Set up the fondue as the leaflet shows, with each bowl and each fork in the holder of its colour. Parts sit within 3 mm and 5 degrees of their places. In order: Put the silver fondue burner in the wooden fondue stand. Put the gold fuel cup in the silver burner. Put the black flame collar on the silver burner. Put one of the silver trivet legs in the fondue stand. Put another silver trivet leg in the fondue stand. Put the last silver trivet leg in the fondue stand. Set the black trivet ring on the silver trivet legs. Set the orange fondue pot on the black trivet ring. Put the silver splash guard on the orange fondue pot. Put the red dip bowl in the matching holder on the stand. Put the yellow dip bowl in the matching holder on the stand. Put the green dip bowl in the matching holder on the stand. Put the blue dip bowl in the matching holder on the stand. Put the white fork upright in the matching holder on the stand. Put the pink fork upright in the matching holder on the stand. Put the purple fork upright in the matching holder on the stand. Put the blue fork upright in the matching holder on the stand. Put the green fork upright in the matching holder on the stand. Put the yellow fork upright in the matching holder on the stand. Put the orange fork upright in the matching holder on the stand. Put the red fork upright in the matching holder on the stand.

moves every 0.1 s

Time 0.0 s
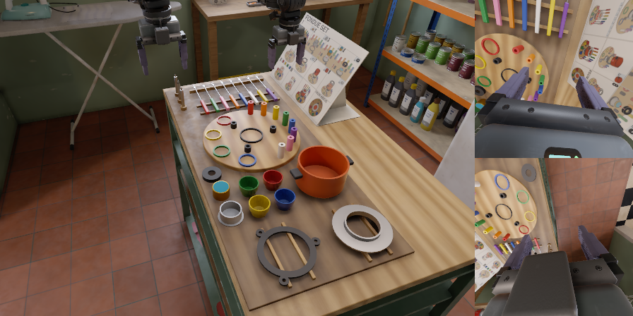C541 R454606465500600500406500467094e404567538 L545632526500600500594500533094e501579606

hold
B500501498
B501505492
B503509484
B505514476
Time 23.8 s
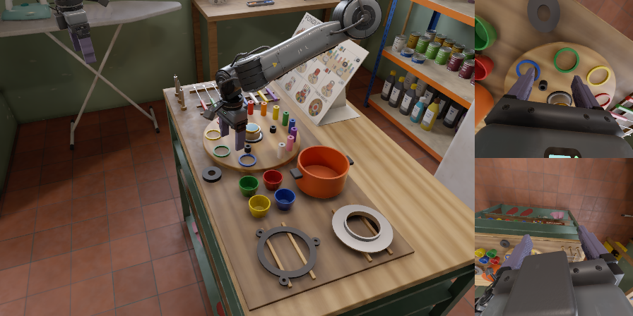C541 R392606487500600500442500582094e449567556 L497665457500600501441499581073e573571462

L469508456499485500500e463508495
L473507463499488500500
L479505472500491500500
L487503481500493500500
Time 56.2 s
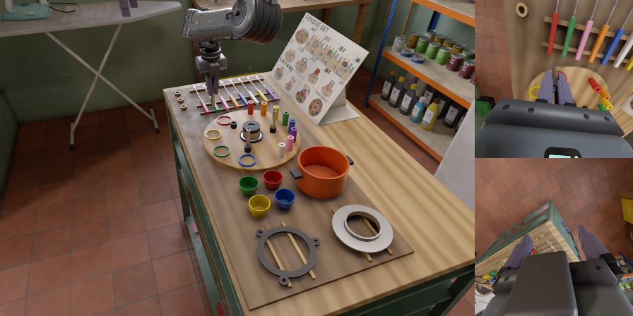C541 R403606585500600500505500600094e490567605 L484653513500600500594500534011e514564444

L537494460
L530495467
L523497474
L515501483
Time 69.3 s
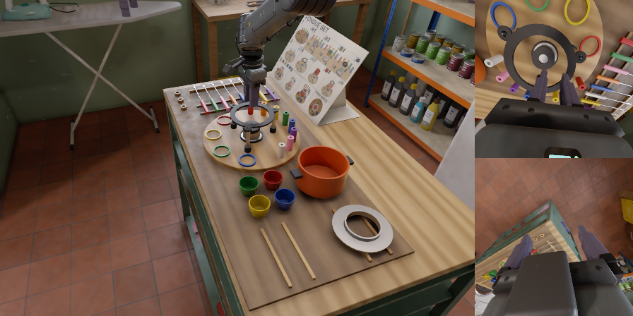C541 R403606585500600500505500600094e490567605 L515649489501600499455501589027e535542421

L529501456500484500500
L531502452500482500500
L532503451500481501500
L533504449500481501500
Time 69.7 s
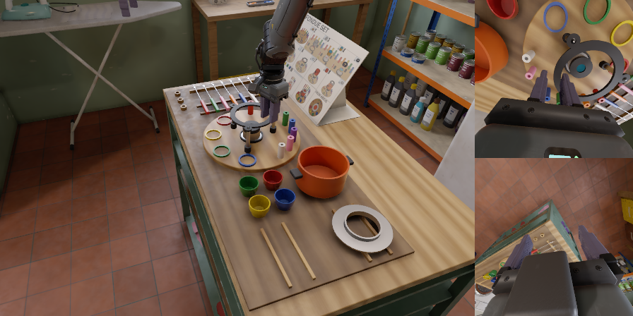C541 R403606585500600500505500600094e490567605 L530650467501600499432501574027e536526412

L533506449501481500500
L531508451500482500500
L530509455500483500500
L525508462500486501500
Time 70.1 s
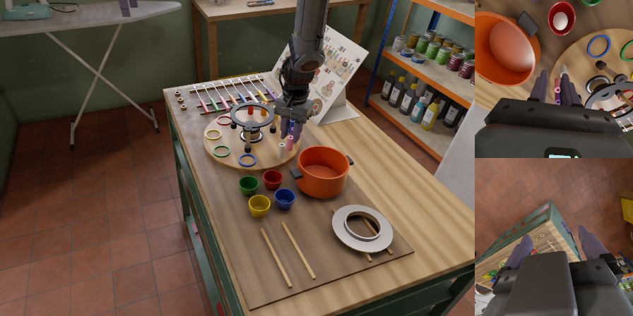C541 R403606585500600500505500600094e490567605 L543653447501600500415500553027e535517409

L520506469500489501500
L514504480500492500500
L508503488500495499500
L503502495
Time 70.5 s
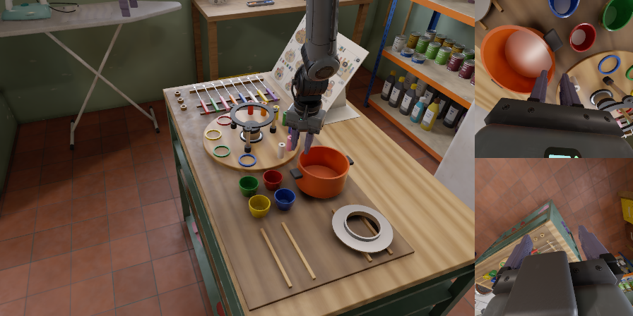C541 R403606585500600500505500600094e490567605 L548655438501600500410500544027e536515409

hold
hold
hold
L500510500
L500520500500499500500
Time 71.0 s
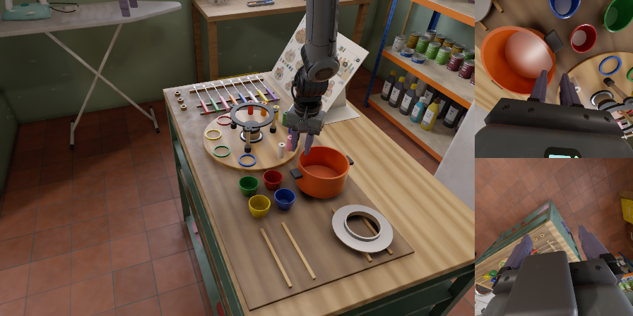C541 R402606585500600500505500600094e490567605 L548657438501600500410500544027e537517410

L500525501
L500524500
L500524499
L500523499
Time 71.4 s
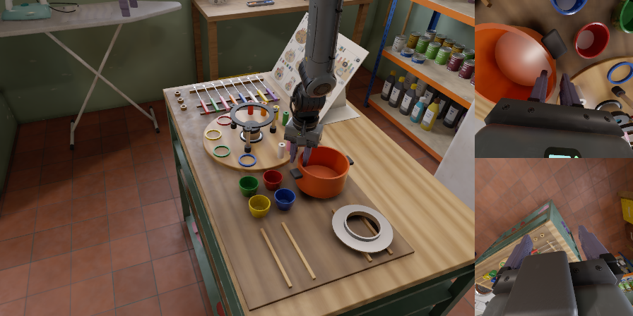C541 R403606585500600500505500600094e490567605 L548668438501600500410500543027e542526413

L500521500
L500517500
L500510500
hold
